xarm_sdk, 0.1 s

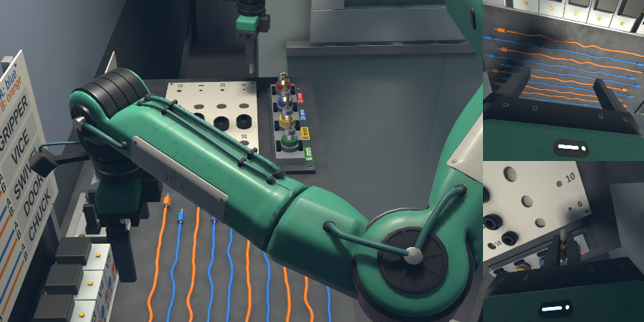R 462 -511 988, 1 -1 -100, -25 -97 1, 11. L 619 295 1118, 0 0 -100, 0 -100 0, 110. Base. Camera 456 890 1676, 2 -81 -59, -100 -1 -2
right.set_servo_cartesian([462.2, -510.8, 988.0, 179.7, -0.7, -14.4])
right.set_gripper_position(85)
left.set_servo_cartesian([618.6, 295.2, 1117.8, 180.0, 0.1, 0.0])
left.set_gripper_position(850)
base.move(0.0, 0.0, 0.0)

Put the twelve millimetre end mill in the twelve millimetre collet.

right.set_servo_cartesian([415.1, -505.2, 995.9, 179.9, -0.4, -14.5])
right.set_gripper_position(0)
left.set_servo_cartesian([618.8, 295.3, 1117.6, 180.0, 0.1, 0.0])
base.move(-0.1, 0.0, 0.0)
